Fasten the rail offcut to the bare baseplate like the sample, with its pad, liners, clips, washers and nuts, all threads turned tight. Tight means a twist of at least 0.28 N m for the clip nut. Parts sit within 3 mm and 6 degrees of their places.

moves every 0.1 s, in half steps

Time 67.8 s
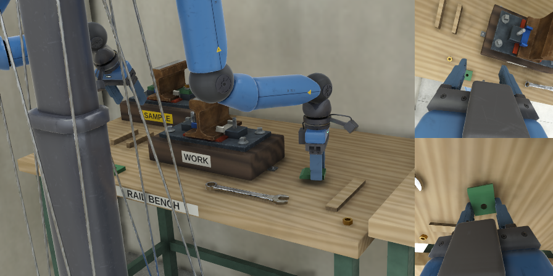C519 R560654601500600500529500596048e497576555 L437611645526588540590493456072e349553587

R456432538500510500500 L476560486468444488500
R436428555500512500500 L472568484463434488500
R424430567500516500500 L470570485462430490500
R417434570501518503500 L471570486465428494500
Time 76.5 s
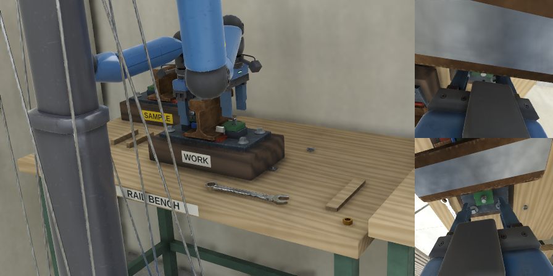C519 R509622640500600500556500583062e495576562 L477632661500600500444500417062e410576617

hold
L500492500
L500478500
L501462507500490500484
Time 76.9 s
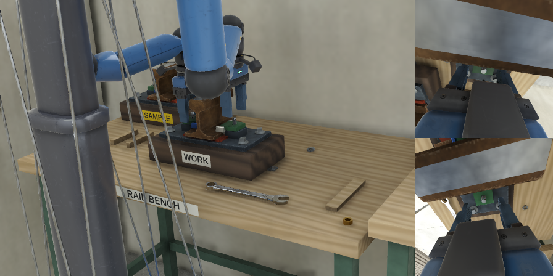C519 R509622640500600500556500583062e495576562 L477630661500600500444500417062e410576617

L501448521497470501500
L503450538497448501500
L505466552497430501500
R500500500 L508488564499422502500
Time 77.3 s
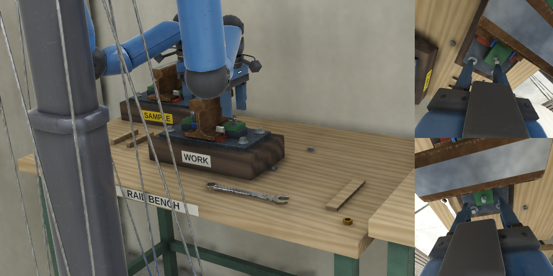C519 R509621639500600500556500583062e495576562 L478620670500600499485499401046e415575622

L512508573499420502500
L513528576500418500500
L513548576502418501500
L510566574504420502500
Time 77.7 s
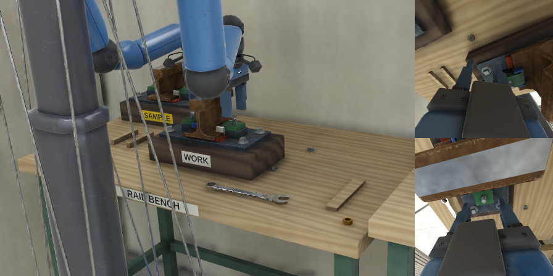C519 R509622639500600500556500583062e495576562 L481628687500600498545499411046e423573631

L505580570504420500500
L502584557503428499500
L501580538503446499500
L500562522503468499500
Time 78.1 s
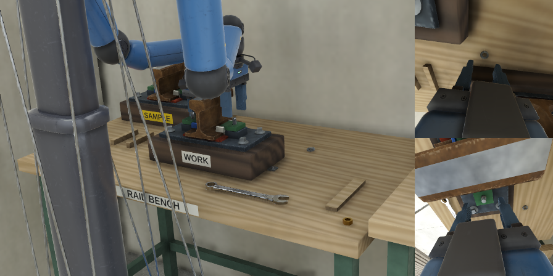C519 R509622640500600500556500583062e495576562 L481646698500600499581500442046e429569640

L500540509
L500520500502498501500
L501508498
hold
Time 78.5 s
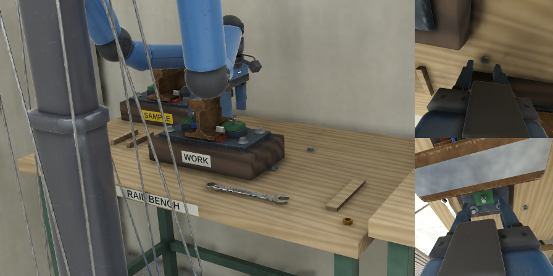C519 R509622639500600500556500583062e495576562 L482650699499600500583501444046e431568642

hold
L501512498
L502526496
L502534496
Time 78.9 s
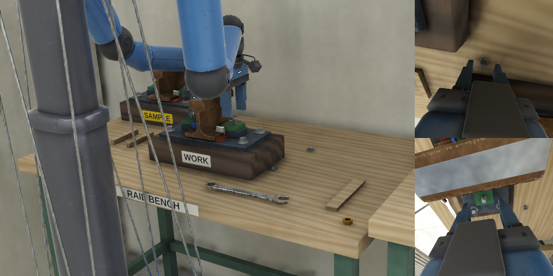C519 R509622639500600500556500583062e495576562 L482654698499600500583501444046e431567643

L501534498
L501524498
L500514500
L500506500
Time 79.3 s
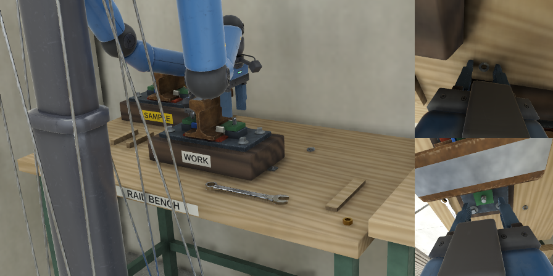C519 R509622639500600500556500583062e495576562 L482659698499600500583501444046e433566645

hold
hold
L500500500500500500468
hold
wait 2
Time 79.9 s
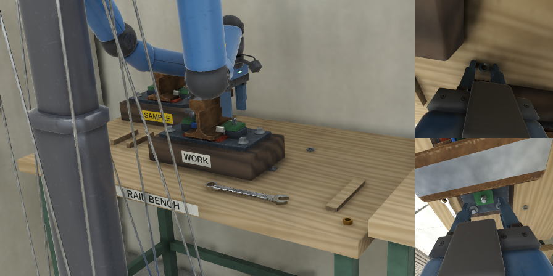C519 R509622639500600500556500583062e495576562 L482659698499600500583501444028e434565645

hold
hold
hold
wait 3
R518500500500498500500 L500482500
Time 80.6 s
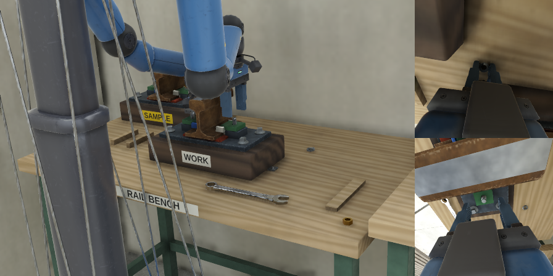C519 R509622639500600500556500583062e495576562 L482658698499600500583501444022e434565645

R540502500 L500462500
R571506502500498500500 L501432498
R597508504 L499412497
R606508504500498500500 L500422500
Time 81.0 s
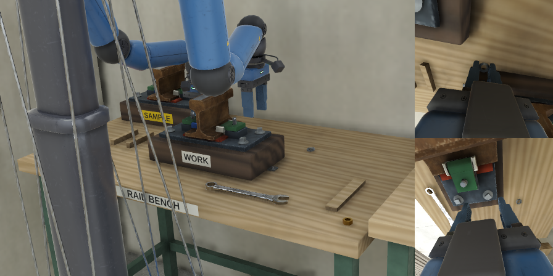C519 R526623640499600500555500584062e498576565 L482643698500600501583501444022e429569640

R598508505 L500448500
R574506504499498497500 L500474500
R547502501499498497500
R520500501
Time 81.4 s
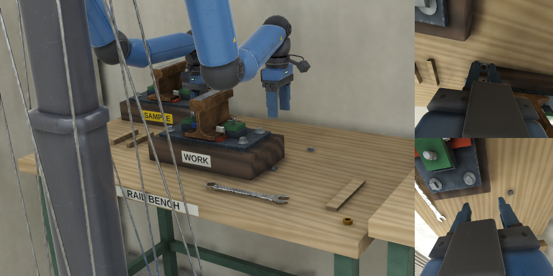C519 R540624641499600500554500584062e503574571 L482638698499600500583501444022e429569640

hold
hold
hold
hold
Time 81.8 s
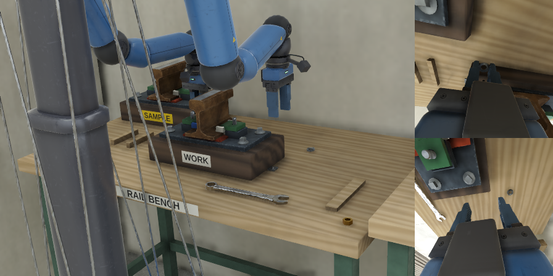C519 R540624641500600500554500584062e503574571 L482638698499600500583501444022e429569640

B500501505
B499501519
B497501537
B496501551
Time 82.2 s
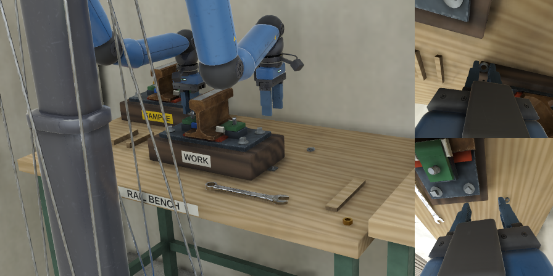C519 R534624648500600500547500588062e502574574 L471638701499600500587501450022e424569639

B496501554
R498498499 B497501549
B498501535
L503500500500500500500 B499500516
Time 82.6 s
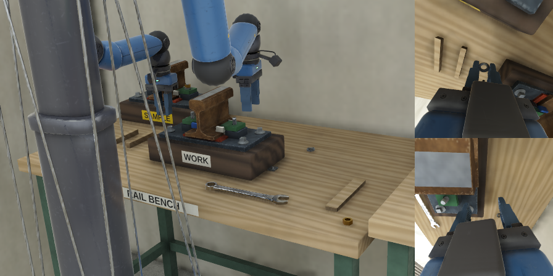C519 R521624659500600500535500594062e499574583 L451638703500600500593500462022e412569635

hold
L504498498
hold
hold
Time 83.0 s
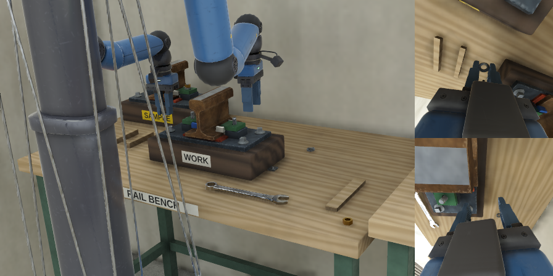C519 R522624659500600500535500593062e499574583 L453638703499600500592501462022e412569635

L497500500
hold
hold
hold
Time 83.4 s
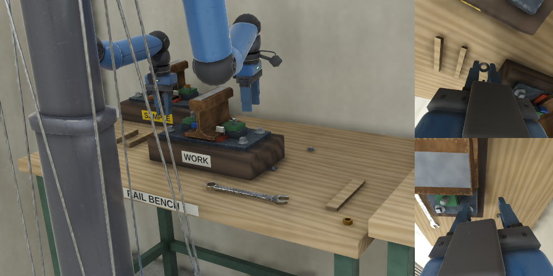C519 R521624659500600500535500594062e499574583 L452638703500600500592500462022e412569635

hold
R517508498500502500484 L509492482500506500500
R537516496500506500500 L520482462500514500500
R562530493500510500500 L537468437500524500500
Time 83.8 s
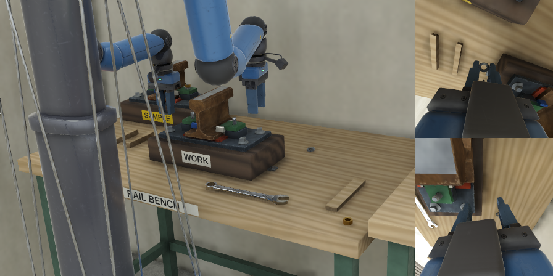C519 R527627658500600500538500592050e500574583 L456635698499600500589501455022e412570632

R587540490500514500500 L549458416500534500500
R600546490500516500500 L556454404500538500500
R603548490500516500500 L559454401497538500500
R604548491501516498500 L559454401497538500500
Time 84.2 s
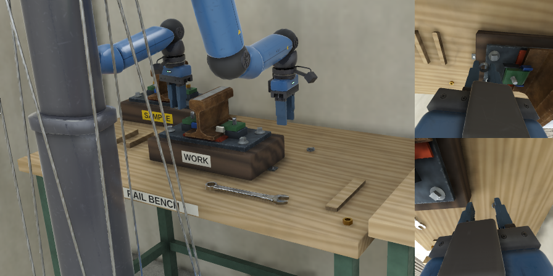C519 R549638656499600500549501587046e507572587 L468625677499600500573501432022e411573622

R600548493501516498500 L556460404498538499500
R577548493500512497500 L546476419498532499500
R551546494500508497500 L536494439499522502500
R522536497 L523506465499512502500
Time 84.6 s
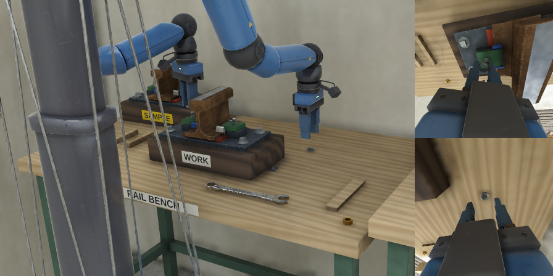C519 R564648655500600500556501583046e516568594 L477621661499600501558501418022e412574617

R507522501 L510514487
R500510500 L502510497
L500504500
hold
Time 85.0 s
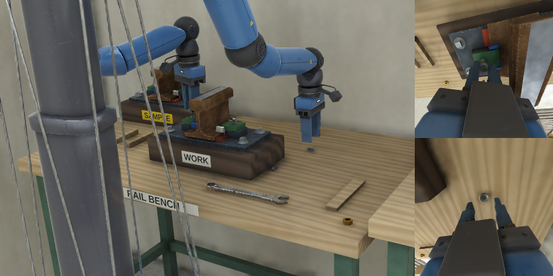C519 R564650655500600500556500583046e517567594 L478623660499600500557501418022e412574616

hold
hold
hold
R499512502 L499502502
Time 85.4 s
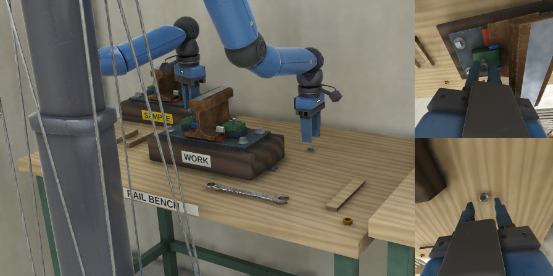C519 R564650655500600500556500583046e517567594 L478623660499600500557501418022e412574616

R499526502 L499506502
R499534502 L499512502
R499532502 L499514502
R500524500 L500518500
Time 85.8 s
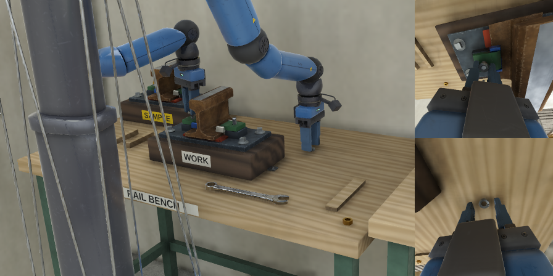C519 R564658655500600500556500583046e519566597 L478626661499600500557501418022e412574616

R500514500500500500468 L500520500
R500506500 L500516500
L500510500
hold
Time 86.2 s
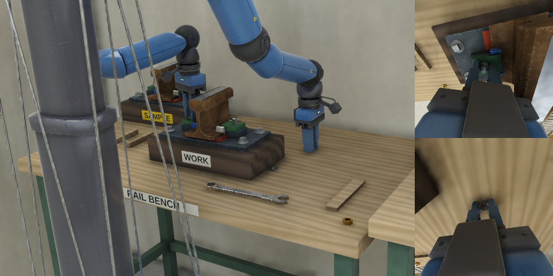C519 R564659655500600500556500583022e520565598 L478629661499600500557501418022e412574616

hold
hold
hold
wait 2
L500500500501500498514
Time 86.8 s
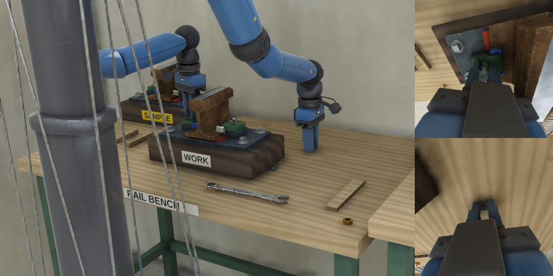C519 R564659655500600500556500583021e520565598 L478629661499600500557501418022e412574616

hold
hold
hold
hold
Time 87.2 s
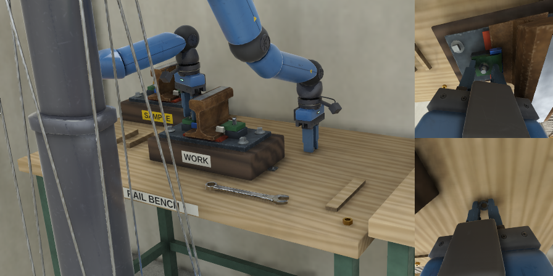C519 R564659655500600500556500583021e520565598 L478629661500600501557501418036e412574616

hold
R500498500 L500496500
R498486499 L498486499
R494470498 L495474496500502500506
R475450496 L471464482497504500500
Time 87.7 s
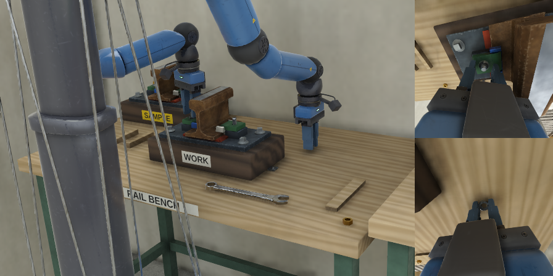C519 R563656655500600500556500583021e519566596 L478626661500600501557501418036e411574616

R451434491502502501500 L444460471497508498500
R427424485500502503500 L414482473498510499500
R415420481500502503500 L394508482500510500500
R409424479 L388528495500510500500
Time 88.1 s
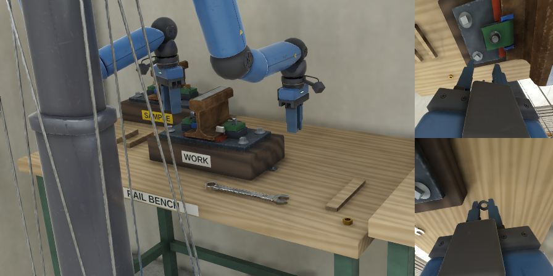C519 R550640652499600501557500582021e507573585 L461623655501600499551499414042e398576607

R408430475499502502500 L391538508500510500500
R406436471 L395544513500508503500
R403444468 L395544513500508503500
R399452466499498502500 L395544513502508501500
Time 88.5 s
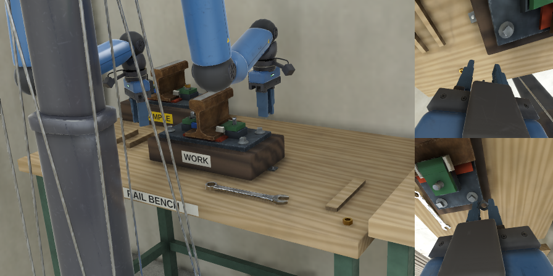C519 R531627647500600501558500582021e498576573 L440630657500600499546499411042e387576596

R399462463 L394544515502508501500
R414480470498498499500 L394544515502508501500
R437500483 L399544514502508501500
R464512494 L422546512
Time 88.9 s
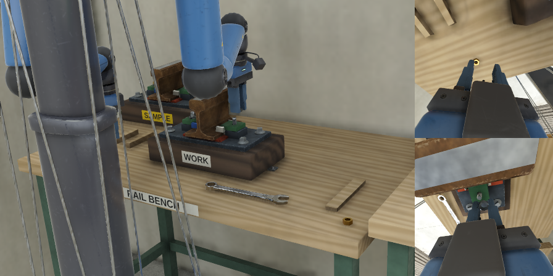C519 R510621640501600500556500583021e493577564 L414641660501600499539499408042e387575586

R487516500 L450546508502504504500
R498512503 L475536506
L493524502
L499512502
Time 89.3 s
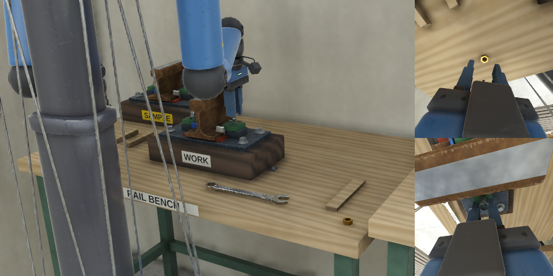C519 R509623640500600500556500583021e493577563 L407648662499600500538500407042e389575585

hold
hold
hold
hold
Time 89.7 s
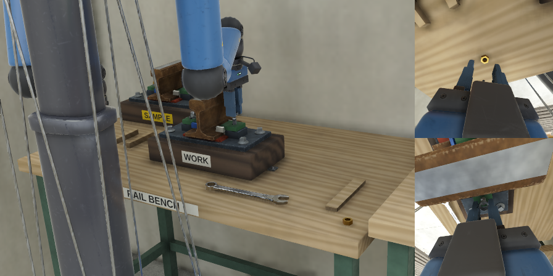C519 R509623640500600500556500583021e493577563 L407649662499600500538500407042e389575586

hold
R501500498
hold
hold
hold
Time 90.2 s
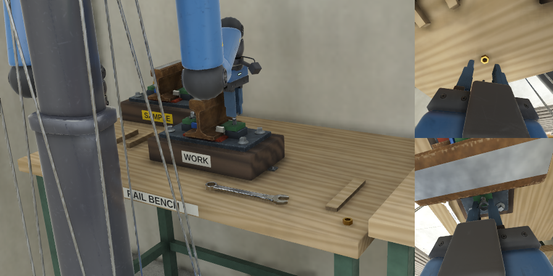C519 R509623640500600500556500583021e493577563 L407649662499600500538500407042e389575586

R498504499 L501514498500498500500
R497508498 L501528498500494500500
R497512498 L501534498
R498514499 L501534498500496500500
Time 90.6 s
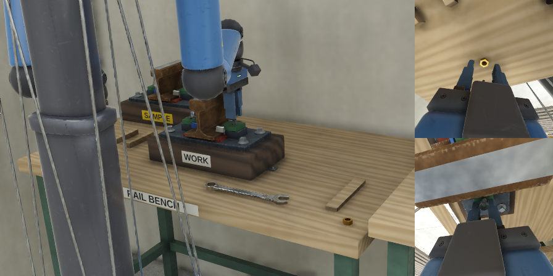C519 R508625640500600500556500583021e493577562 L407655661499600500540500408042e389575587

R500518500 L501526498
R500520500 L502516501501500498470
R500516500
R500510500 L500500500500500500500
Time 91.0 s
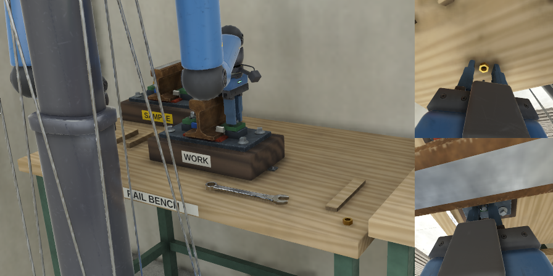C519 R508629640500600500556500583021e493577562 L408659661500600500541501409032e389575587

hold
hold
R500500500
L500500500500500500494
hold
hold
R500500500500500500515
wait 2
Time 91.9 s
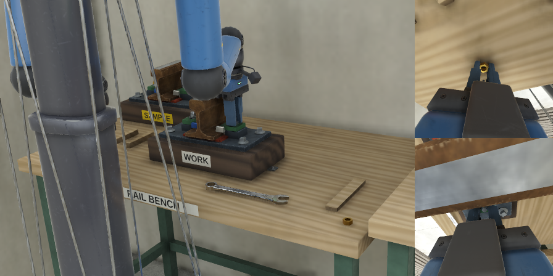C519 R508629640500600500556500583021e493577562 L408659661499600500541500409018e389575588

hold
hold
hold
R500496500 L498498499
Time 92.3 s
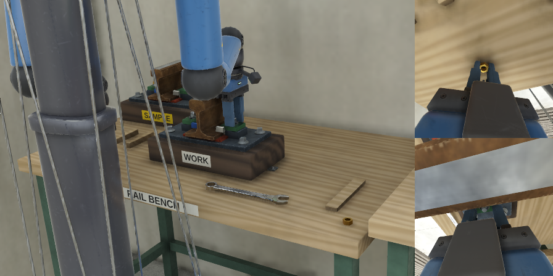C519 R508629640500600500556500583036e493577562 L408659661499600500541500409018e389575588

R501484498 L498486499
R507474495500502500506 L506472499500498500500
R530478475502510501500 L526454500500492500500
R559488452502520501500 L550442502500486500500
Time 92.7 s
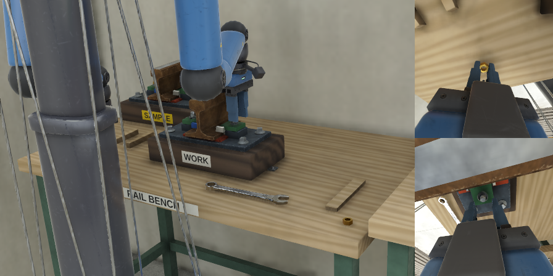C519 R513625636499600500561500579036e493577560 L411651661499600500545501411018e388575587

R580502436500528503500 L574436500500480500500
R589512427502532504500 L592436500498476499500
R588516422500534503500 L600440500498472499500
R583518418498532503500 L601442501498472499500
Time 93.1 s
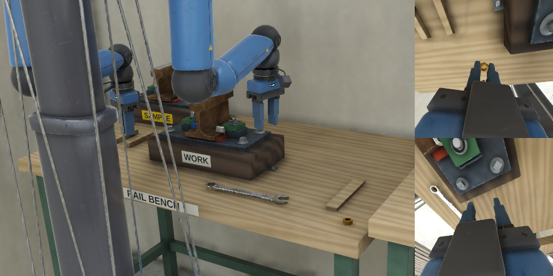C519 R532627620496600502578502563042e488576555 L431637661499600500561501421018e387576593

R581520414496532505500 L601442501498472499500
R578522409496532505500 L602444500500472500500
R573524405495532503500 L607450501500472500500
R567524403493532502500 L610456501498474499500
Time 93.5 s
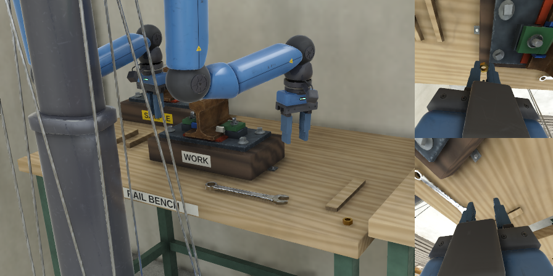C519 R548632600492600501591507542042e485576557 L454626661499600500576501435018e395577605

R561524398492532501500 L611464499498474499500
R555524393493532499500 L607472498501474498500
R547522389495534496500 L587486497501480498500
R541522387495534493500 L562502496500488497500
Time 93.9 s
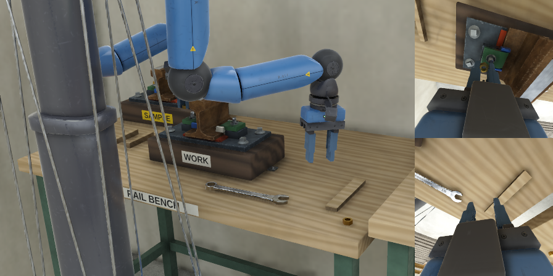C519 R559637577493600499598507518042e485576561 L475621661499600500586501449018e410574615

R533522385495532493500 L534512496498494499500
R527522383497532495500 L510514497
R524520383498532493500 L501510498
R520522388499530492500
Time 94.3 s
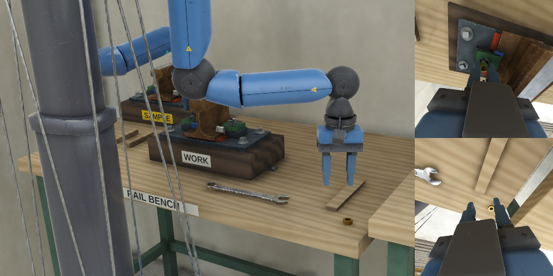C519 R565642552497600500600503494042e488576563 L478624660499600500587501450018e412574616

R514528409501524493500
R508534435499516494500 L500498500
R506530467497508498500
R503524490
